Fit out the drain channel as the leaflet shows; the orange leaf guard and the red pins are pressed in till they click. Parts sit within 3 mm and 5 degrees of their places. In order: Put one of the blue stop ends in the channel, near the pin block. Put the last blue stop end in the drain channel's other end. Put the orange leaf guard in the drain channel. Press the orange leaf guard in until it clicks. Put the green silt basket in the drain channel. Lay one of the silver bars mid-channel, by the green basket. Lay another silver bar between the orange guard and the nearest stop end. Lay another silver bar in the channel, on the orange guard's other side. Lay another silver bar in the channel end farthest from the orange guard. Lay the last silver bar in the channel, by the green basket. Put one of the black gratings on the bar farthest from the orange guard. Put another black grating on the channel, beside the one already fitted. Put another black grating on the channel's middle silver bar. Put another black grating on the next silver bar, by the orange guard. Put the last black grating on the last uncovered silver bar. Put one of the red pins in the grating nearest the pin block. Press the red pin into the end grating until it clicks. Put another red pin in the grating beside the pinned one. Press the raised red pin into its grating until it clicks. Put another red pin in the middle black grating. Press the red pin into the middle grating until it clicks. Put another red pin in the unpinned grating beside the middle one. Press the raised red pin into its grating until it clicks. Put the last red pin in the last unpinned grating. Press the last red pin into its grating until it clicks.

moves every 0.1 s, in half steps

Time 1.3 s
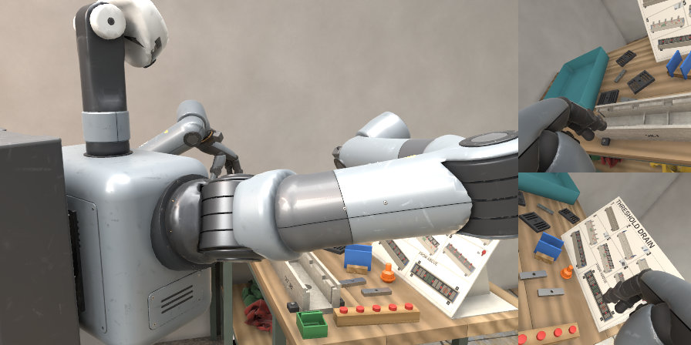C512 R568572461499600500560500580096t517487622i529606624m506607625r482607621e559523350 L477572539500600499440499420096t517513622i529394623m506393625r482393621e386572509

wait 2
Rr501490501
Rr504458495
Rr505437468
Rr504449449
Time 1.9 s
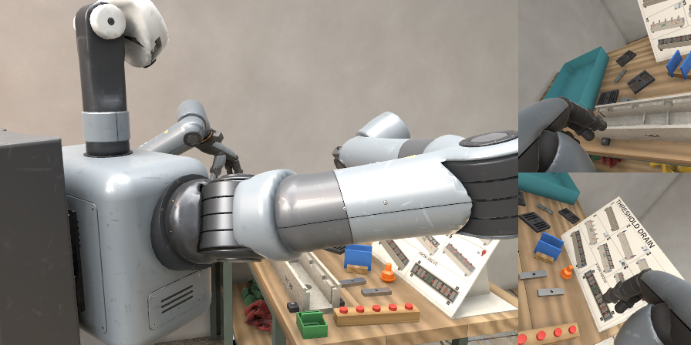C512 R568572461499600500560500580096t517487622i529606624m506607625r486563614e559523350 L477572539500600499440499420096t517513622i529394623m506393625r482393621e386572509

Rr501477454
hold
hold
R497500503500498500500r500500498 L496498502
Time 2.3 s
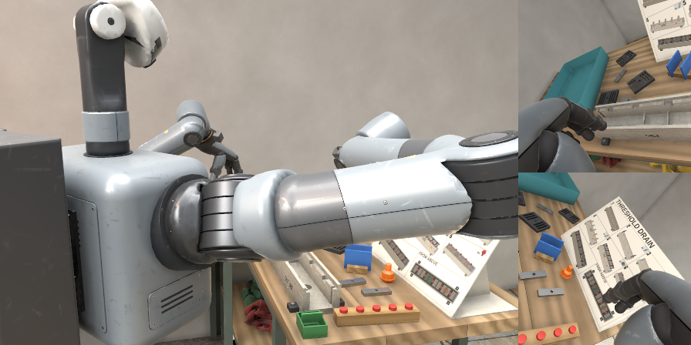C512 R568572461499600500560500580096t517487622i529606624m506607625r487540568e559523350 L477572539500600499440499420096t517513622i529394623m506393625r482393621e386572509

R488504524500490500500t500506502i499494501m500494500 L481494507504504495500
R476510550500478500500t500511502i499489501m500488500 L461488514509508489500
R460516581500464500500t500512502i499488501m500488500 L435482526514514483500
R449520603501456498500t500512500i499488500m500488500 L415476538518518481500
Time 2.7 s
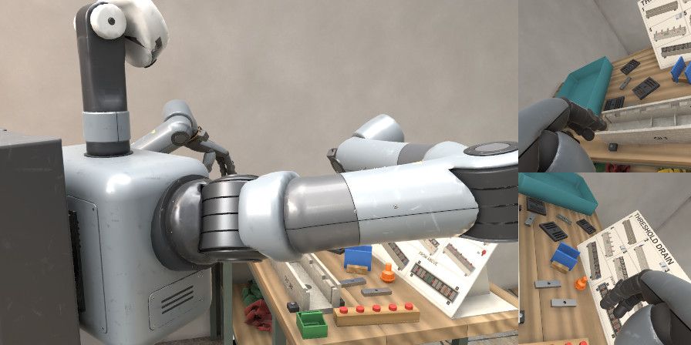C512 R564575471499600500546501589082t517497624i528595625m506596625r487540567e564528359 L470569543507600506435509424096t517513622i529394623m506393625r482393621e376574504

R442522614503450500500t500509500i499489500m500488500 L404472542521520478500
R441522615503448500500t500509500i499489500m500488500e517536609 L401472542522522477500
R442524614503450500500t500511500i499489500m500488500e506532613 L401472539522520477500
R442524614503450500500t500510500i499488500m500488500e494526618 L404472539521518478500
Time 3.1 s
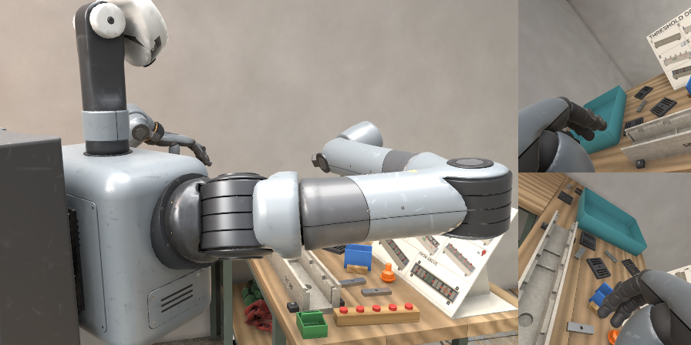C512 R551580497499600500510500600056t517509624i527581625m506582625r487540567e568536383 L449563552527594519428533439096t517513622i529394623m506393625r482393621e363584488

R443524617503448500500t500509500i499488500m500488500 L416476537518516481500
R443524617503448500500t500509500i499494500m500489500 L434482531514514486500
R445528614503450500500t500509500i499494500m500495500 L452488522511510491500
R450532605503454500500t500500499i500498500m500499500 L467490514506506492500
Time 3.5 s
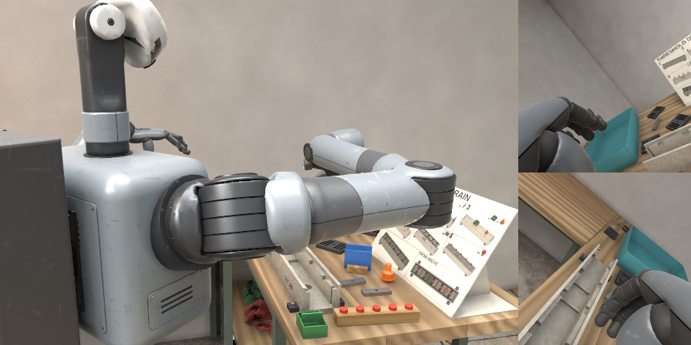C512 R538585522499600501471499596032t517521624i526570625m506568625r487540567e561542410 L434558559540588526427548451096t517513622i529394623m506393625r482393621e362590481

R460548581503464500500t501511497i499491498m500493498r500501498 L485494505504504495500
R473560553503476500500t500502500i500499500m500498500r500500499 L496498502
R489556525503488500500t500503500
R498542509t500504500i500499500m500499500
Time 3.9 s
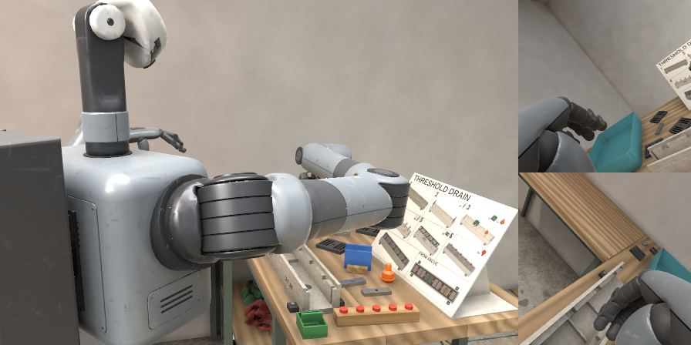C512 R531597535499600501453498588025t517525623i525566625m506566624r487540566e552549425 L432558560543586527427550453096t517513622i529394623m506393625r482393621e363590481

R502524501t501519495i499490497m500492497r500501498
R501508498t499500500i500501500m500501500r500500501
Rr500500501
hold
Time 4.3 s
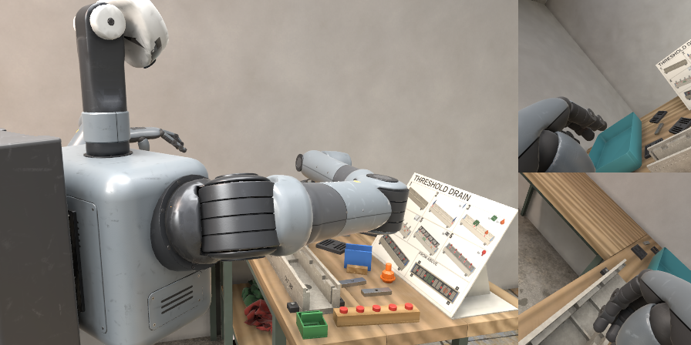C512 R531600535499600502453498588014t517533622i525563624m506563623r487540566e552551425 L432558560542586527427550453096t517513622i529394623m506393625r482393621e363590481

Rt500496501
B500500506
B500500516
L498500499 B500500528
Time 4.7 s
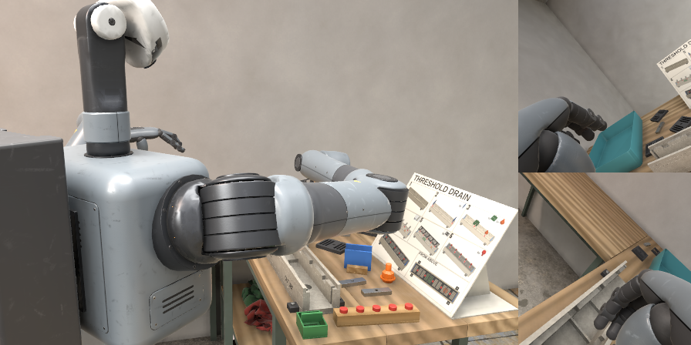C512 R529600537499600502451497587024t517526623i525567625m506567624r487540567e551551427 L430558559542587528428550452096t517513622i529394623m506393625r482393621e361590480

R493498502 L494500500 B500500539
B500500548
L496500499 B500500557
R500500500500498500500 L497500497500498500500 B500500563
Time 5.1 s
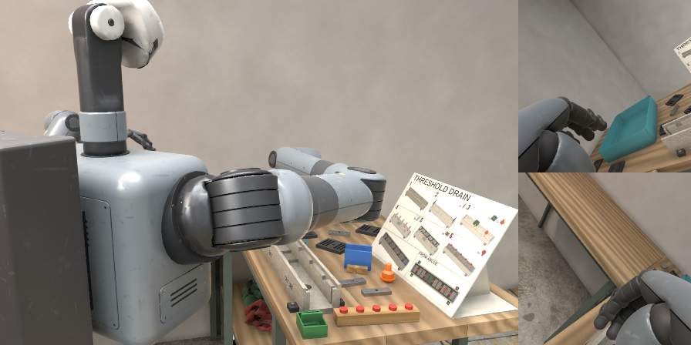C512 R508600548498600502440498580024t517526623i525567625m506567624r487540567e546551442 L406558557538587533435550443096t517513622i529394623m506393625r482393621e350590468

R500500500 B500500569
B500500574
R497500500 B500500577
B500500578
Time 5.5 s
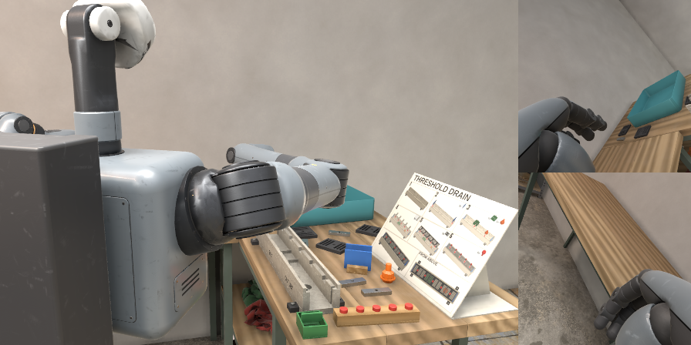C512 R472600560498600501423497564024t517526623i525567625m506567624r487540567e532551465 L371558545529587541450550429096t517513622i529394623m506393625r482393621e336591447

L498500499 B500500578
B500500576
B500500573
B500500569
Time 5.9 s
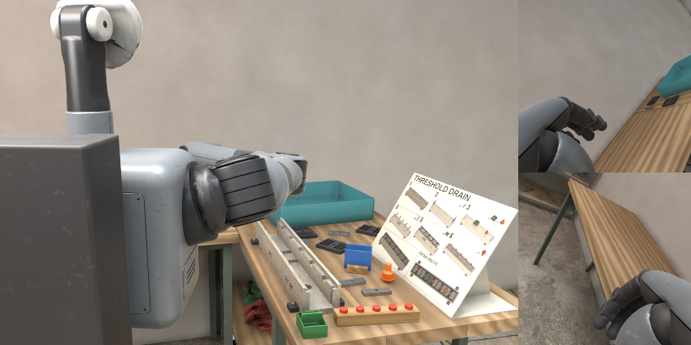C512 R438600563498600501412498547024t517526623i525567625m506567624r487540567e513551485 L342558528520587546465550421096t517513622i529394623m506393625r482393621e327591421

B500500562
L503498500 B500500554
R503498500 B500500545
B500500535
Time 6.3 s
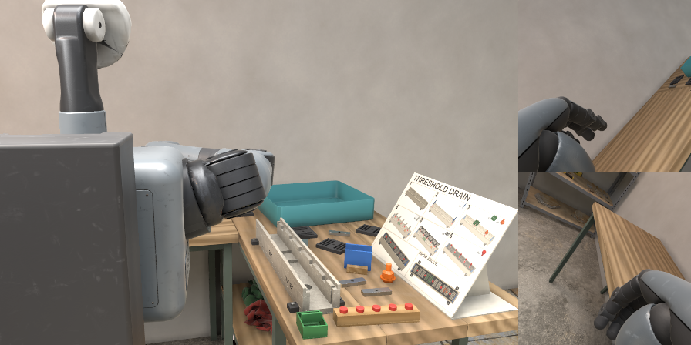C512 R405600559498600501404498528024t517526623i525567625m506567624r487540567e497551496 L317558506511586549482550415096t517513622i529394623m506393625r482393621e324591402

R504500501 L503500503 B500500525
R504500501 B500500514
R504500501500502500500 L503500503500502500500 B501500505
L503498503 B506500500
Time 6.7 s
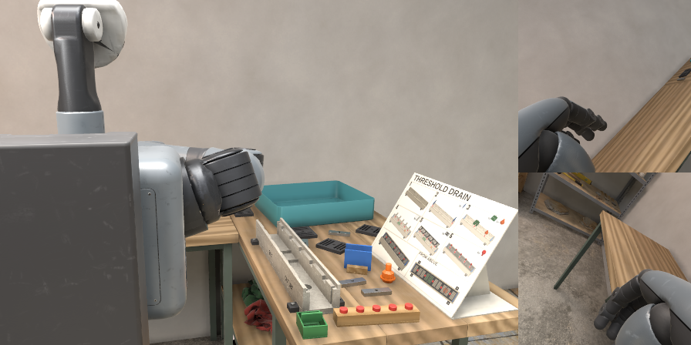C512 R397600558498600501403498524024t517526623i525567625m506567624r487540567e492551499 L312558500508586550486550415096t517513622i529394623m506393625r482393621e324591396

B514500499
B523500499
B531500499
B538500500
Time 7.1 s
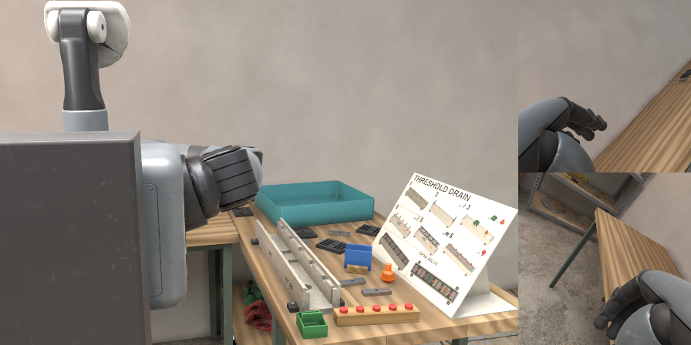C512 R396600567498600501403498524024t517526623i525567625m506567624r487540567e491551508 L311557510509586550485550415096t517513622i529394623m506393625r482393621e322590406

B545500500
B551500501
B557500501
B561500501
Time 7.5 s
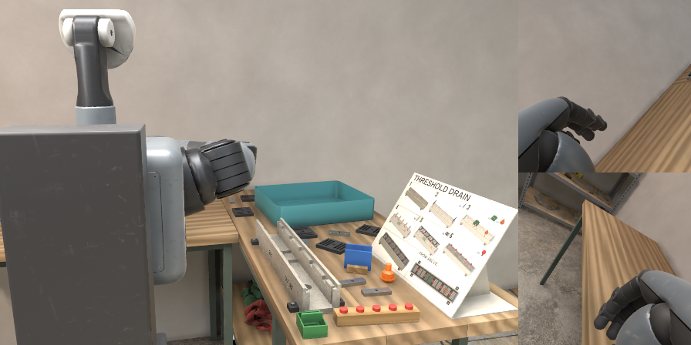C512 R392600588498600501403498524024t517526623i525567625m506567624r487540567e487551530 L307557531508586550485550415096t517513622i529394623m506393625r482393621e318590428

B564500500
B567500500
B567500500
B567500501
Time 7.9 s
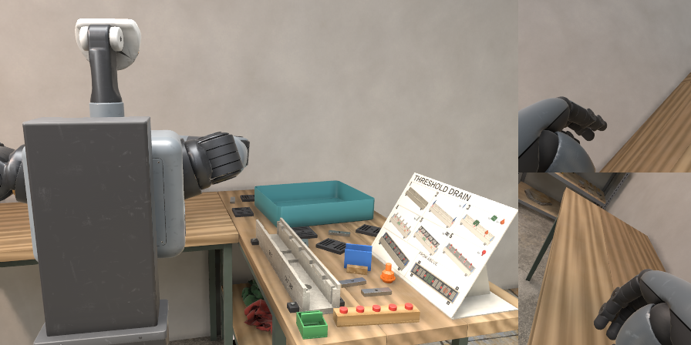C512 R386600617498600500403498524024t517526623i525567625m506567624r487540567e481551558 L301558560509587549486550415096t517513622i529394623m506393625r482393621e313590456

B568500501
B565500500
B562500500
B558500500
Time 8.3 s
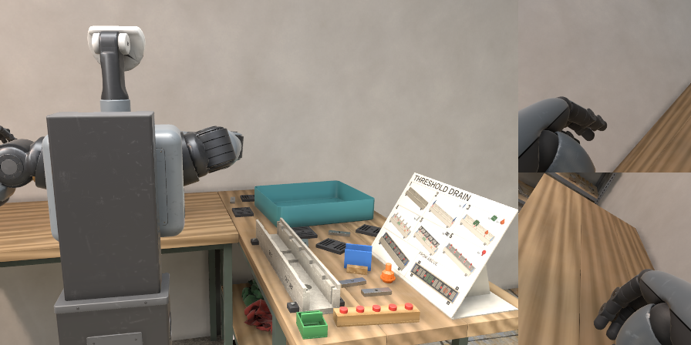C512 R380600646498600500403498524024t517526623i525567625m506567624r487540567e476551587 L296558589509587549486550415096t517513622i529394623m506393625r482393621e307590485

B554500501
B549500500
B542500500
B535500500
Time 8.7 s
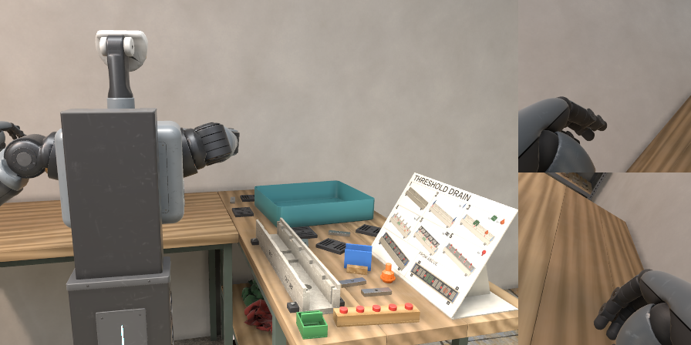C512 R376600668498600500403498524024t517526623i525567625m506567624r487540567e472551608 L292558611508587549486550415096t517513622i529394623m506393625r482393621e303590506

B528500500
B519500500
B510500500
hold
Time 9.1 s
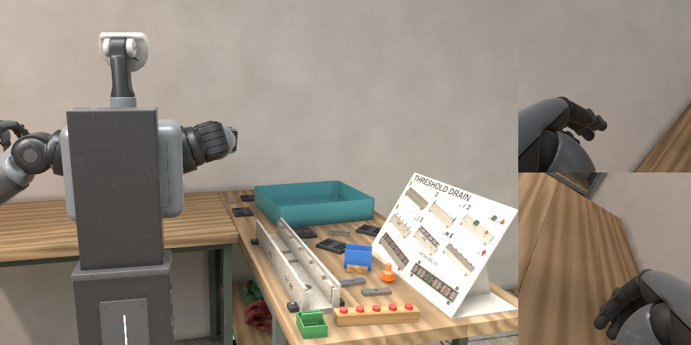C512 R375600677498600500403498524024t517526623i525567625m506567624r487540567e470551617 L290558620508587549486550415096t517513622i529394623m506393625r482393621e302590515

B500500495
B500500488
R502500501 B500500479
L503502505 B500500472
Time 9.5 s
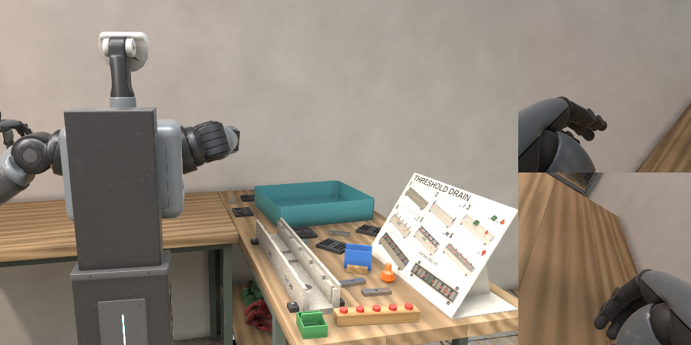C512 R379600677498600501404498527024t517526623i525567625m506567624r487540567e473551616 L293558622510586549483550415096t517513622i529394623m506393625r482393621e302590518

R505502504 B500500465
B500500460
R503498497 B500500454
R501498498 B500500449
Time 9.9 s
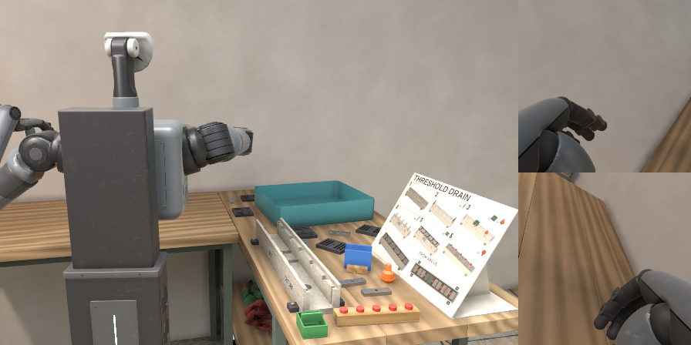C512 R400600681498600501408498538024t517526623i525567625m506567624r487540567e485551608 L307558637516586548473550418096t517513622i529394623m506393625r482393621e303590532

Re499492502 L502500501 B500500443
B500500438
R503500500 L503498500 B500500433
B500500429
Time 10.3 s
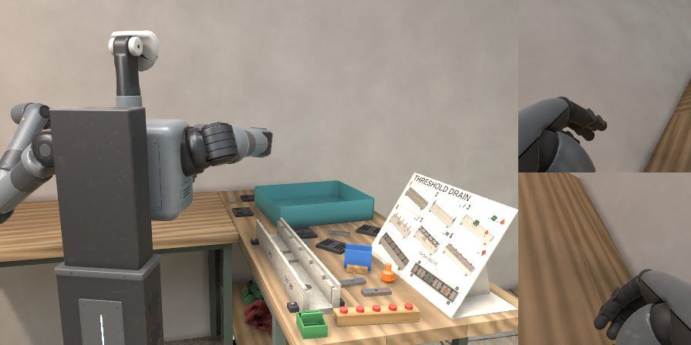C512 R432600681498600501416498555024t517526623i525567625m506567624r487540567e502550594 L332558655524586544458550424096t517513622i529394623m506393625r482393621e309590553

L503498500 B500500426
R501498498 B500500422
B500500420
R501500498 B500500417
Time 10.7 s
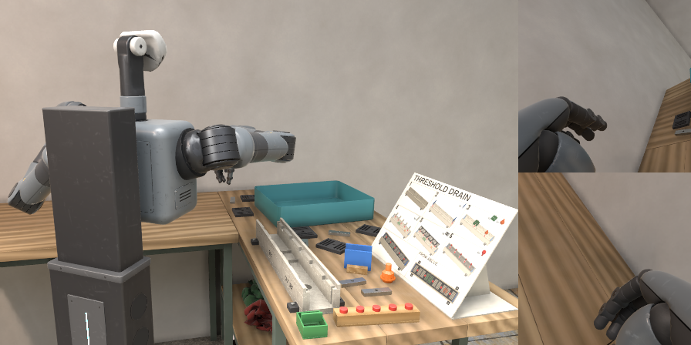C512 R470600673498600502431498573024t517526623i525567625m506567624r487540567e518550572 L368558671534587537442550436096t517513622i529394623m506393625r482393621e321590577

B500500416
B500500416
B500500417
B500500416
